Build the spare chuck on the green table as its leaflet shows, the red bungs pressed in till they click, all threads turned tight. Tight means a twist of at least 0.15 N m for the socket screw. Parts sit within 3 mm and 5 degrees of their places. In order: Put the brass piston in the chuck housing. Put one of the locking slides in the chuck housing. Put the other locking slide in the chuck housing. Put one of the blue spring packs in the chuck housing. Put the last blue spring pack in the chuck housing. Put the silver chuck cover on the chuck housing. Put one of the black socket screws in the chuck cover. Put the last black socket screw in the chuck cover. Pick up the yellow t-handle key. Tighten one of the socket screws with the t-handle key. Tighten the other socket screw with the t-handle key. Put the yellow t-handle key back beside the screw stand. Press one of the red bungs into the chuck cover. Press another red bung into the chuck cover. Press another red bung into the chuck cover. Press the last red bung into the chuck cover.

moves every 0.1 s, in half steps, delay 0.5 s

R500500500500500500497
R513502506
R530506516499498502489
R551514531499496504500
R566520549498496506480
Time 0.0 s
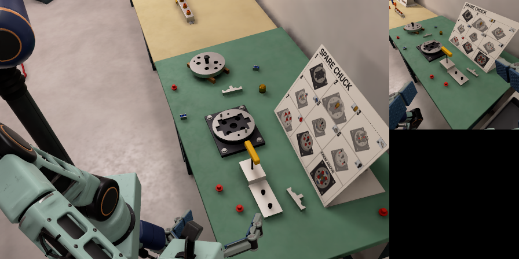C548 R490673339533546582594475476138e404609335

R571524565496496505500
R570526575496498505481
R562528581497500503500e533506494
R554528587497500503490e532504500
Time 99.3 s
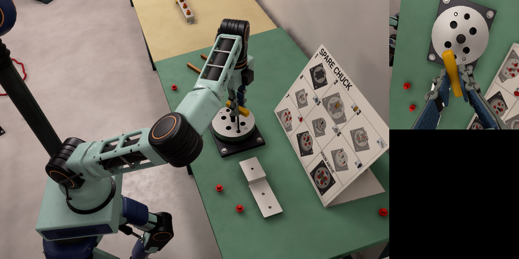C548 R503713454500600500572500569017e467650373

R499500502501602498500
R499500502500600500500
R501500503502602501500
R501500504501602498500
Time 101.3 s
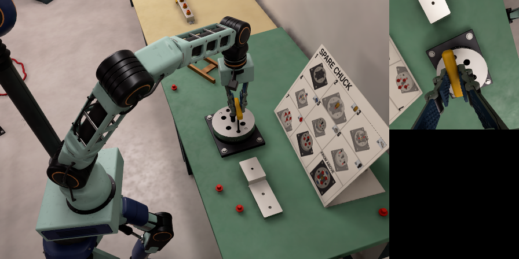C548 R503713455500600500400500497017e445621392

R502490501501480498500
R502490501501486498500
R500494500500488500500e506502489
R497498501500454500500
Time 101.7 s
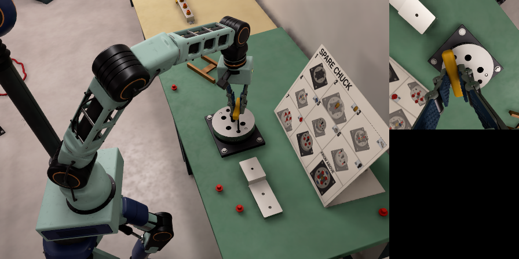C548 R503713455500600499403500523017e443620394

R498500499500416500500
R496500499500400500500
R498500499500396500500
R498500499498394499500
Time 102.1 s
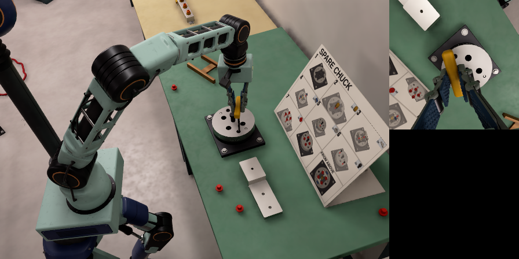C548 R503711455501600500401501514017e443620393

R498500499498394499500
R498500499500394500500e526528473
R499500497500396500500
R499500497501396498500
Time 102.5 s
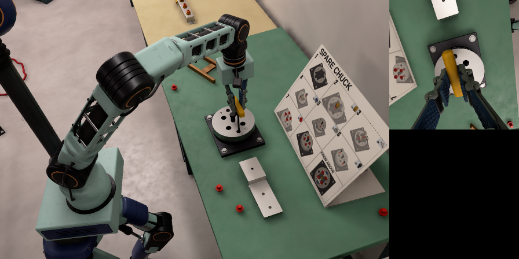C548 R503711455501600500404501471017e446622389

R499500497501396498500
R499500497498396499500
R501500496498396499500e527534482
R501500498500396500500
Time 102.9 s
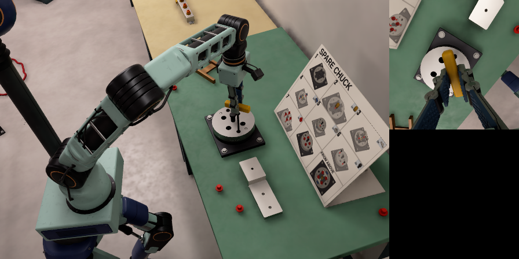C548 R502711455500600500455500411017e451627384

R501502498500394500500
R501502498501396498500
R503500499501394498500
R503500499500394500500e522538490
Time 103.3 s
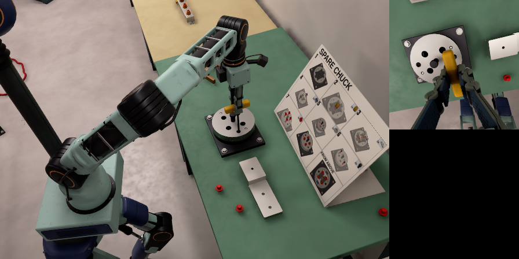C548 R502711454500600500533500406017e456633379

R502500501498394499500
R502500501499394497500
R500500500501396498500e519534494
R501500498500396500500
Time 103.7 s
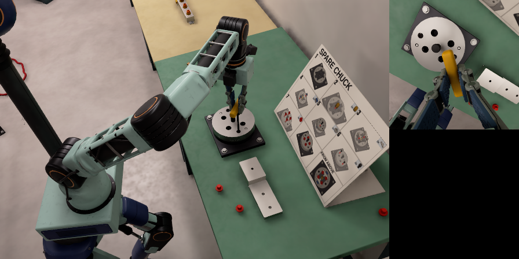C548 R503711454500600500595500467017e461640375

R502500501500394500500
R501500503500394500500
R501500503499396497500e516532503
R501502503499394497500
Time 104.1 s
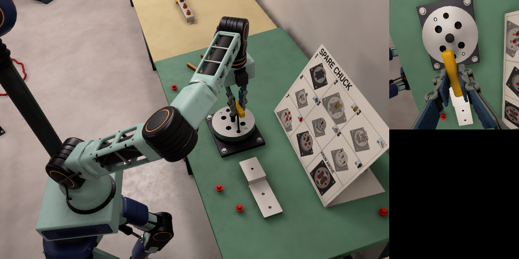C548 R503711454500600500589500546017e466648373

R499502502498402499500e503504505
R500500500500440500500
Re496490499
hold
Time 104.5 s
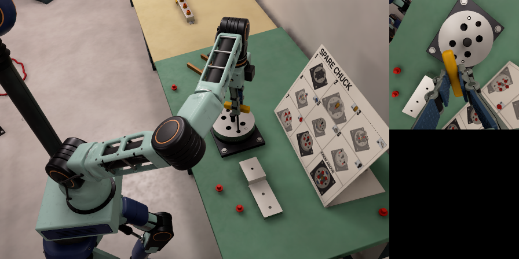C548 R503711454500600501538500592017e469654373

R500498500500500500500
hold
R500500500
hold
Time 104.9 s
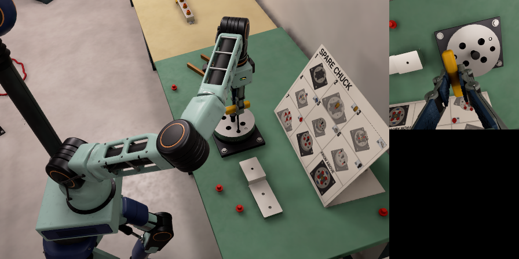C548 R503711454500600500464500593017e471657373

R499502502
R499506502
R500510500
hold
hold
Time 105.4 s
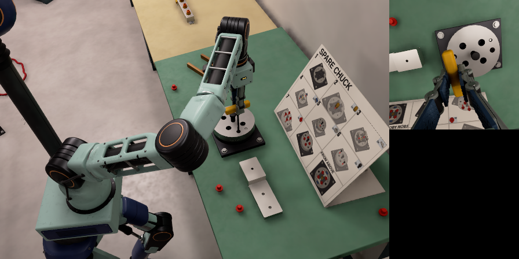C548 R504711454500600500463500593017e470656373

hold
R500500500500544500500
R501500498499590502500
R501498498499606502500
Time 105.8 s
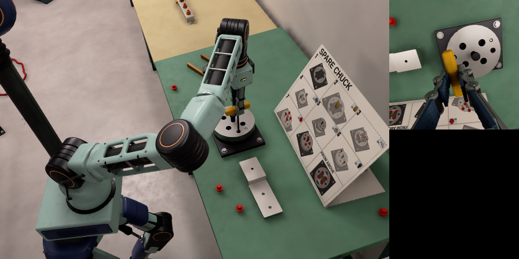C548 R503712454500600500463500593017e470657373

R498498499500606500500e485472499
R498498499500608500500
R498498499500608500500
R498498499502608501500
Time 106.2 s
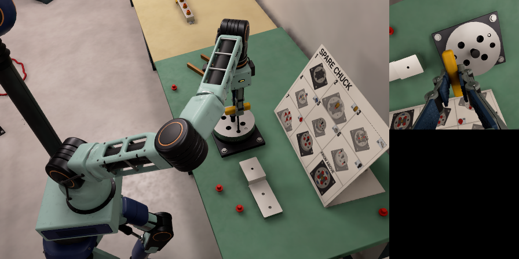C548 R504713454500600500475500597017e470656373

R497498501500608500500
R497498501500604500500
R497498501500606500500e480470510
R497498501500608500500
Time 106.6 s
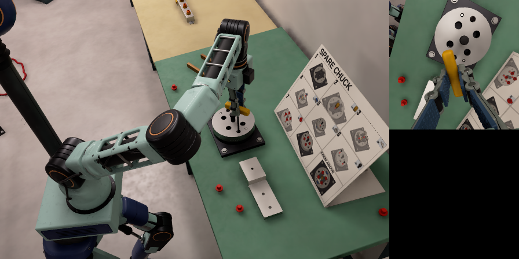C548 R503713454500600500554500584017e467649373

R499498502500608500500
R499498504500606500500
R499498504500608500500
R499498504500608500500
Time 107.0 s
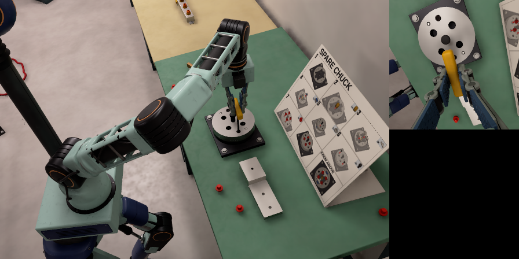C548 R503713454500600500600500509017e462641375

R499498504500606500500
R501498503502608501500e477474518
R501498503502606501500
R501498503502606501500
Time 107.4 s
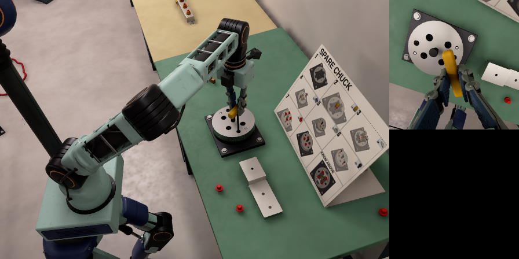C548 R502713454500600500574500432017e457634378

R501498504500606500500
R501498504500606500500
R501498503500608500500
R502498501502606501500e490490511
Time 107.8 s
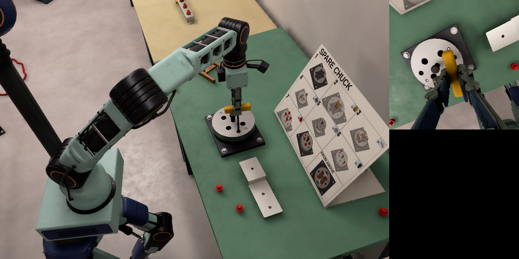C548 R502713454500600500511500401017e452628383

R502498501502604501500e495496503
R504498501502606501500
R502498501502598501500
R501498503501562498500
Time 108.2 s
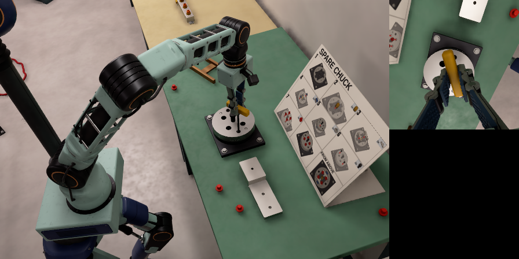C548 R503713455500600500427499432017e447623389

R499498502501522498500
hold
R502498501
R502498501503498499500
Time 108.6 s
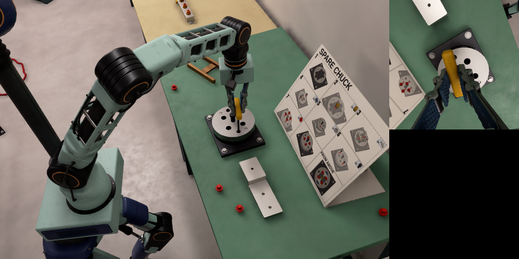C548 R503713455499600500400499505017e445621393

R502494501503488499500
R499490502503480499500
R499490502
R501494498500488500500
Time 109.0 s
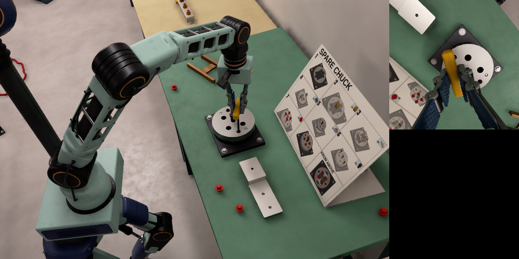C548 R503713455500600499403500523017e443620395

R499498497498454499500
R498500499498416499500e518514478
R498500499500398500500
R498500499500396500500
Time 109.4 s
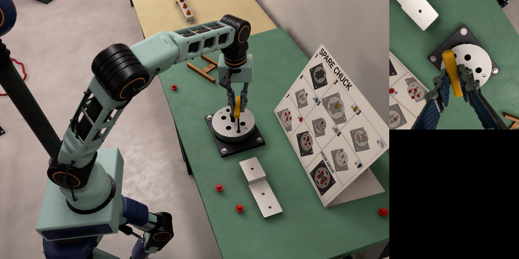C548 R503711455500600500401500515017e443620394

R498500499500396500500
R496500499499394497500
R499500497501396498500
R499500497500396500500
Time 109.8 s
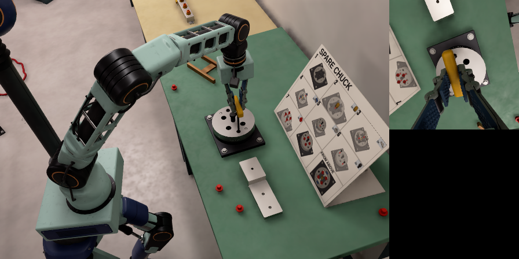C548 R503711455500600500404500470017e445621392

R501500498498396499500e528530473
R501500498499394497500
R499500497501394498500
R499500497500396500500
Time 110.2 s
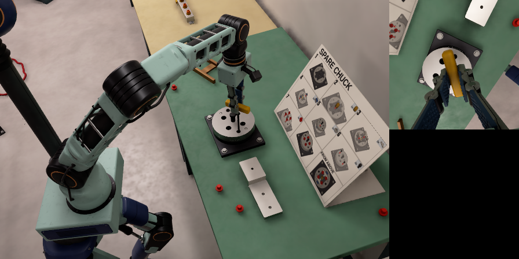C548 R503711455500600500446500416017e449625386

R501500498500394500500
R501500498500394500500
R501500498498396499500
R503500499499394497500e525538487
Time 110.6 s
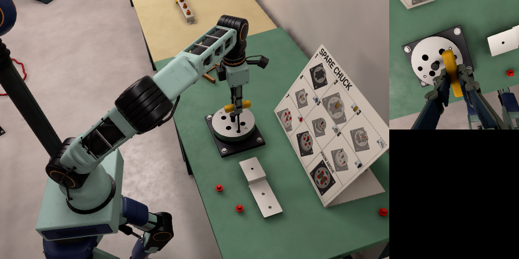C548 R502711454500600500533500405017e454630381

R502500501501396498500
R501502498500396500500
R501500498500394500500
R502500501500394500500
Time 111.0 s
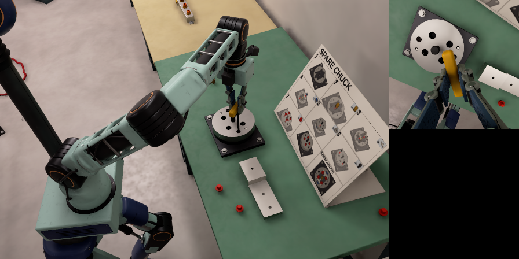C548 R502711454500600500591500458017e459637376

R502500501498396499500
R501502503499396497500e519536500
R501500503501396498500
R502500501500396500500
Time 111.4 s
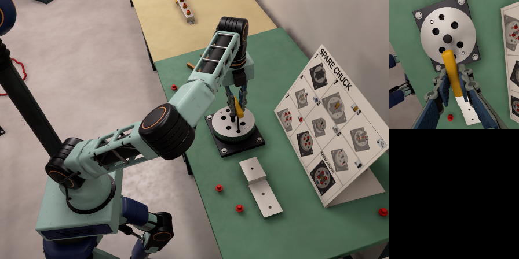C548 R503711454500600500593500537017e464645374

R501500503498396499500
R499502502498402499500
R500500500500438500500
R500500500
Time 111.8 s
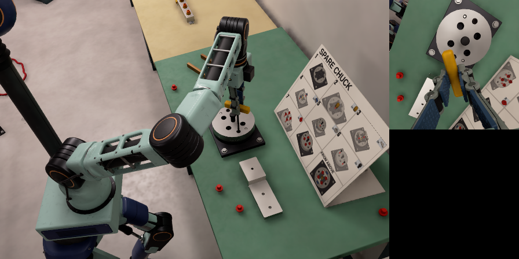C548 R503711454500600500538500593017e468652373

hold
R499500502500500500500
hold
hold
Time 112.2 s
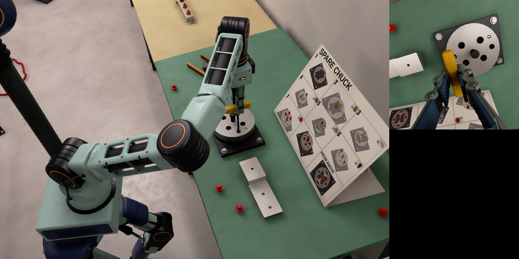C548 R504711454500600500472500596017e471658374

R500500500
R500504500
R500508500
R500510500e503510497
Re503510497
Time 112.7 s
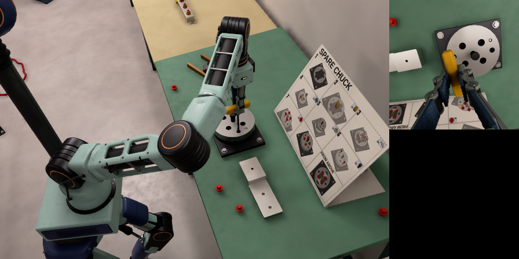C548 R504711454500600500463500593017e471658374

hold
hold
R500500500500544500500
R499500497500590500500
R499498497502606501500
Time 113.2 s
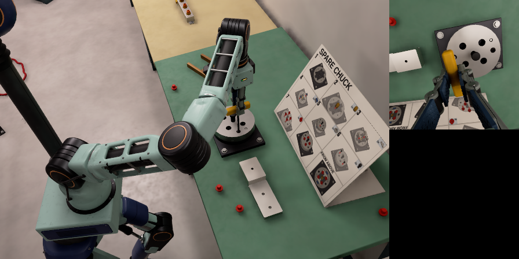C548 R504712454500600500463500593017e471659373

R499498497502606501500e488476498
R498498499499608502500
R498498499499606502500
R498498499500606500500
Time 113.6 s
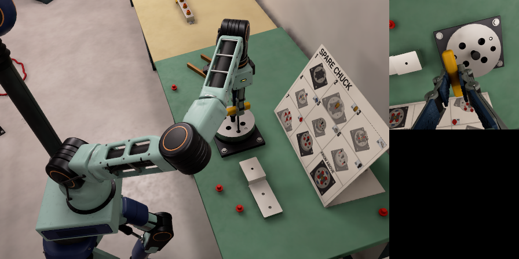C548 R504713454500600500475500597017e471659373

R497498501500608500500e484468503
R497498501500610500500
R497498501500606500500
R497498501502606501500
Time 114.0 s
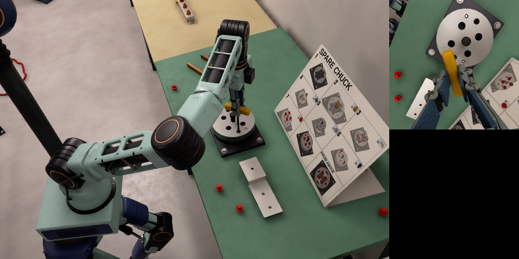C548 R503713454500600500554500584017e468653373

R499498502502608501500
R499498504500606500500e480470515
R499498504500606500500
R499498504500604500500
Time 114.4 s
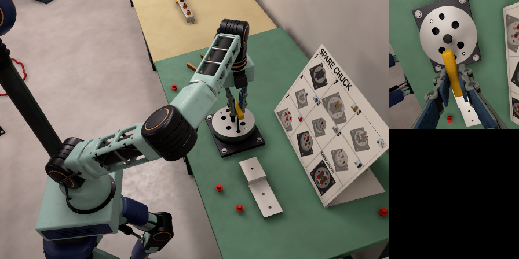C548 R503713454500600500598500518017e464645374

R501498504502606501500
R501498504500608500500
R501498504500606500500
R501498503502608501500
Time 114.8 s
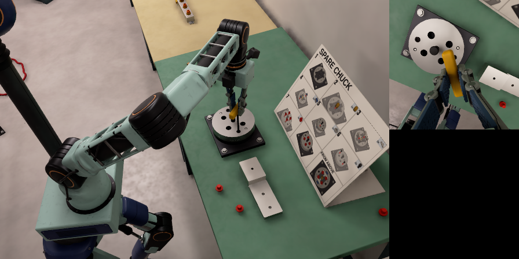C548 R502713454500600500580500440017e460638377

R501498503502606501500e479478518
R501498503500606500500
R501498503500608500500
R501498503502608501500
